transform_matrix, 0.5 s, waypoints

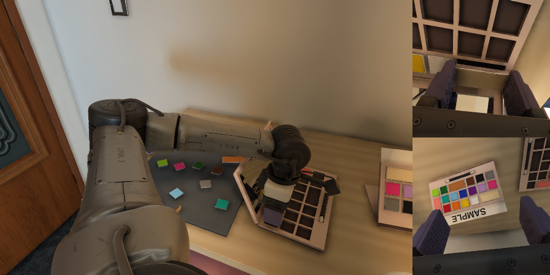R 515 -51 1088, 0 0 -100, 0 100 0, 94. L 454 212 820, 0 0 -100, -100 8 0, 65. Base. Camera 11 182 1290, 76 36 -54, 41 -91 -3
right matrix: -1.000 0.000 0.000 0.515 0.000 1.000 0.000 -0.051 0.000 0.000 -1.000 1.088; gripper: 0.094
left matrix: -0.080 -0.997 -0.002 0.454 -0.997 0.080 -0.001 0.212 0.001 0.002 -1.000 0.820; gripper: 0.065
base: 0.000 0.000 0.000

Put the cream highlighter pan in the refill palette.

left matrix: -0.071 -0.997 -0.002 0.455 -0.997 0.071 -0.001 0.212 0.001 0.002 -1.000 0.811; gripper: 0.055
